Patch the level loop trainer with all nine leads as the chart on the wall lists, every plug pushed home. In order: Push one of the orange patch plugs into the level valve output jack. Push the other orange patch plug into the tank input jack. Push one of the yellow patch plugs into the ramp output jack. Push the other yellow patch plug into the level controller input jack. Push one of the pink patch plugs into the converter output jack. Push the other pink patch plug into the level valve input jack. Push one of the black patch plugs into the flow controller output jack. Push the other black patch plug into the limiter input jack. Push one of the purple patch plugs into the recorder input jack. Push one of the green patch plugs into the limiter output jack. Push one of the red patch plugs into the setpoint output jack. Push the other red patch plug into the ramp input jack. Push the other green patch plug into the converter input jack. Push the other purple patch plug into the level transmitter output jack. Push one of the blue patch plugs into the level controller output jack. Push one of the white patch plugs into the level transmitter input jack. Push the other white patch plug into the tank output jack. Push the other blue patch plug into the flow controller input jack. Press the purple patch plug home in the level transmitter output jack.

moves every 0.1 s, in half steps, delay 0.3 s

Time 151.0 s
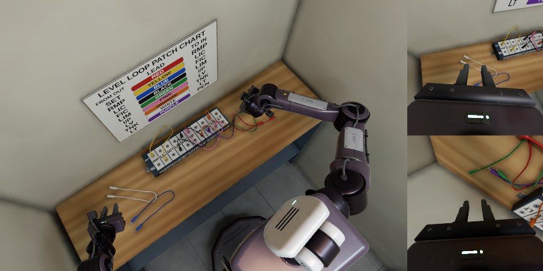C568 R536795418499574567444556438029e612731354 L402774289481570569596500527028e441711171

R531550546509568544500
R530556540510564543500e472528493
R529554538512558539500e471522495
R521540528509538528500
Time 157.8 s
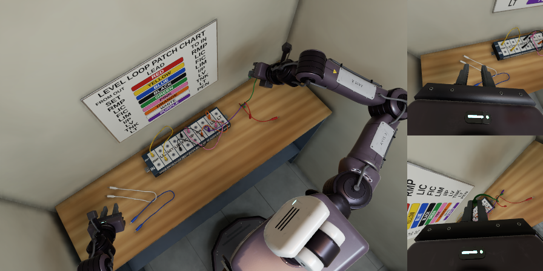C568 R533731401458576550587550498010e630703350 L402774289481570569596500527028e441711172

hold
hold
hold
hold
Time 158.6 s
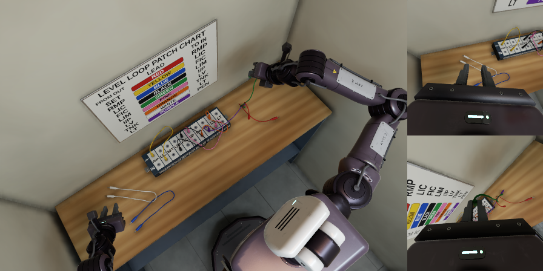C568 R533732401458576550587550498010e630703350 L402774289481570569596500527028e441711172

hold
hold
hold
hold
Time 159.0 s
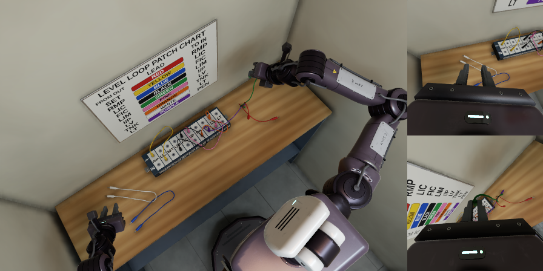C568 R533732401458576550587550498010e630703350 L402774289481570569596500527028e441711172

hold
hold
hold
R502498485
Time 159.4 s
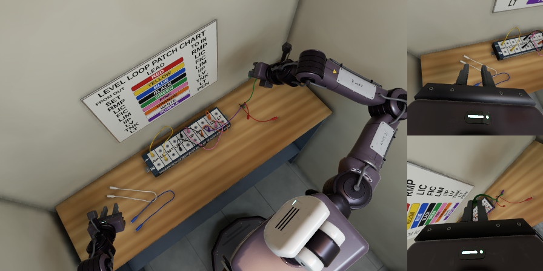C568 R533732401458576550587550498010e630703350 L402774289481570569596500527028e441711172

R504500470501496498500
R504502445505490496500
R506504422506486494500
R502510404508482493500
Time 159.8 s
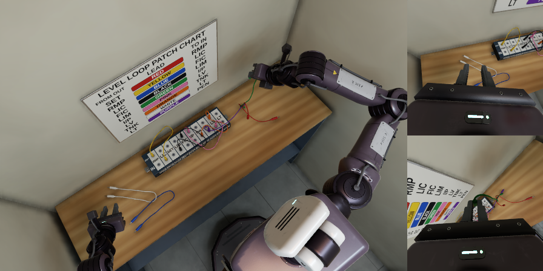C568 R533732400458576550587550498010e630703350 L402774289481570569596500527028e441711172

R495516398508480493500
R482528399509478492500e493492505
R468538408509476492500e472486516
R456548417509478492500e454476527
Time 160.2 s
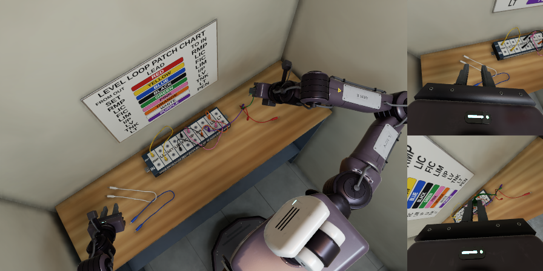C568 R533733384456575549588546509010e633703348 L402774289481570569596500527028e441711171

R447554423509478492500e439470534
R442558429511478493500e423466537
R443562435511478493500e413472535
R443568446511478493500e408496532
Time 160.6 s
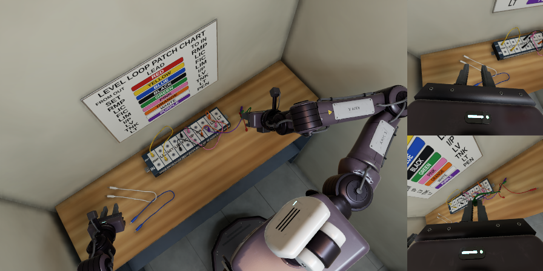C568 R524743362452574547588538529010e628699351 L402774289481570569596500527028e441711172

R443574458511478493500e411518527
R442582469511478493500
R441584478510478494500
R442584485512478495500e452562507
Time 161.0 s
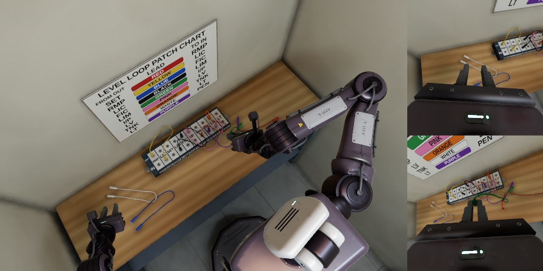C568 R510757350449573545583530547010e609694359 L401774289481570569596500527028e441711172

R442582492513478494500e457558503
R439580506513478494500e462542499
R435576520512478495500e468528500
R432568534512478495500e463518497
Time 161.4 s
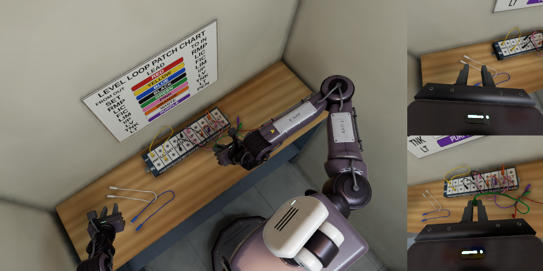C568 R497776346446572543576520562010e593704362 L401774289481570569596500527028e441711172

R431562543512478495500e455512495
R429554547512478495500e448510493
R430546545512480495500e443510490
R438536540510486499500
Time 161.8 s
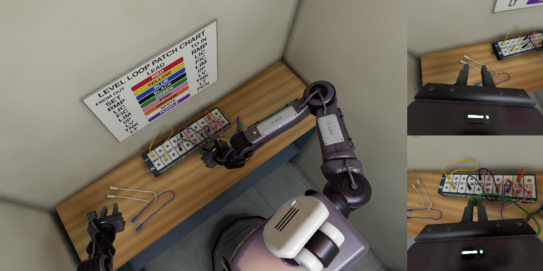C568 R482793351443572540566510575010e583711362 L401774289481570569596500527028e441711172

R449526533507490500500
R465516524503494499500
R479508516
R492502509
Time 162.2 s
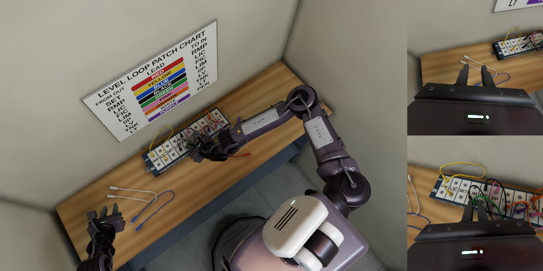C568 R467803360440570539556501583010e572714360 L401774289481570569596500527028e441711172

R498500503
hold
hold
hold
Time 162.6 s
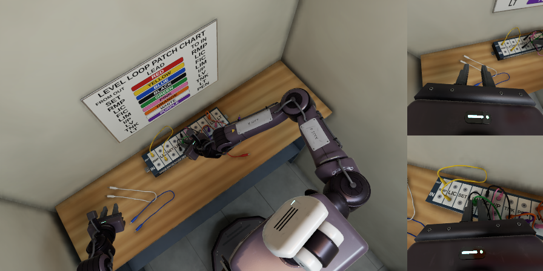C568 R462806363440570538554501584010e567715359 L401774289481570569596500527028e441711171

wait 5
R481510517502498501500
R459522532503498499500
R453524533
R459518527
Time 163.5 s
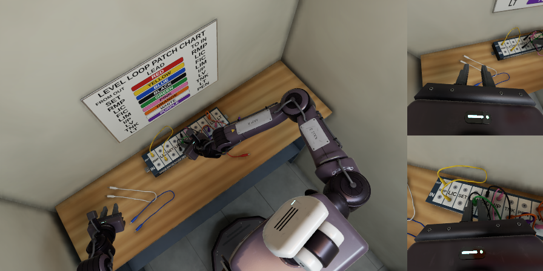C568 R462806363440570538554501584010e567716359 L401774289481570569596500527028e441711171

R474514517
R488512509
R498508503
R502508501
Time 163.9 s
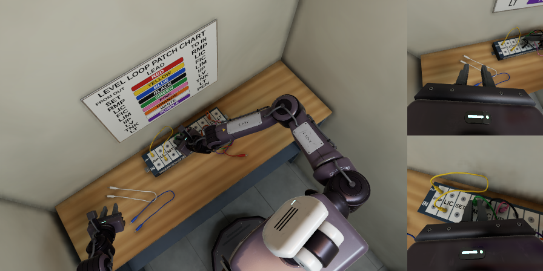C568 R453811370440570538553499585010e559720355 L401774289481570569596500527028e441711172

R503510499
R503512499
R504514498
R505518499
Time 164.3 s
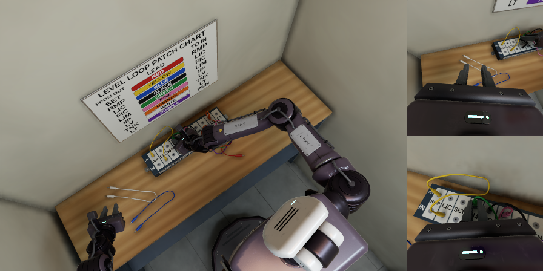C568 R451813371440570538554500584010e557722354 L402774289481570569596500527028e441711171

R505518499
hold
hold
R505518499
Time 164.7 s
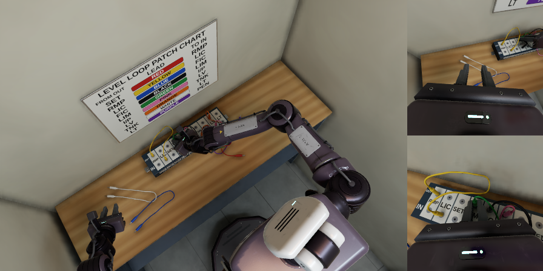C568 R451815371439569539554500584010e556723353 L402773289481570569596500527028e441711172

R508524498
R508528498
R508532498
R508532498
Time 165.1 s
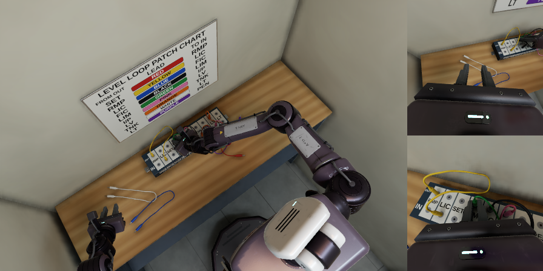C568 R451816371439569539554500584010e556724353 L402774289481570569596500527028e441711172

hold
hold
R504528500
R504520500
R504512500
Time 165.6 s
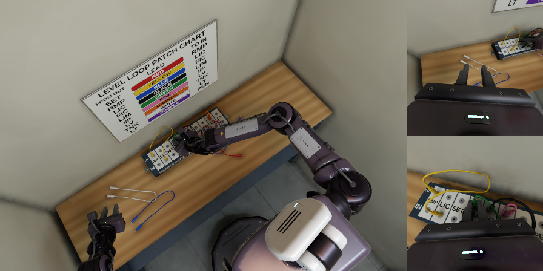C568 R451816371438568540554500584010e556725353 L402773288481570569596500527028e441711172

hold
hold
R505510499
hold
